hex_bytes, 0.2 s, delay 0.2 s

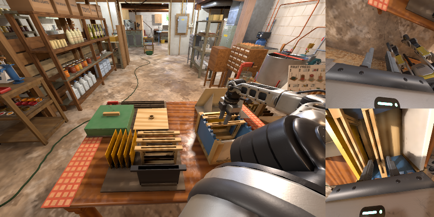R 346 446 515, 0 100 0, 12 0 -99, 38. L -398 317 33, 0 100 0, 99 0 11, 34. Base. Head -46 36. Camera 646, 0 58 81, 100 0 0

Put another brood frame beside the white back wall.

5BB8097FF80480481AA7C800800800800800800B18800800800800800
